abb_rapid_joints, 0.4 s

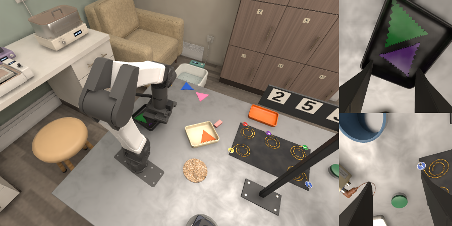R joints 0 4 99 77 89 -2, 307 -299 127, -1 1 -100, -4 100 1, 75. L joints -12 -12 133 59 90 -89, 248 385 41, -2 -1 -100, 97 23 -2, 66. Camera -98 44 640, 52 37 -77, 58 -82 0
T_ROB_R: MoveAbsJ [0.3,4.4,98.7,77.3,89.4,-2.0], vmax, fine, tool0;
T_ROB_R: g_MoveTo 75.0;
T_ROB_L: MoveAbsJ [-12.0,-11.5,133.3,59.2,89.8,-88.6], vmax, fine, tool0;
T_ROB_L: g_MoveTo 65.8;

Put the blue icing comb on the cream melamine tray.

T_ROB_L: MoveAbsJ [-11.1,-4.9,121.9,62.7,89.2,-84.4], vmax, fine, tool0;
T_ROB_L: g_MoveTo 74.8;
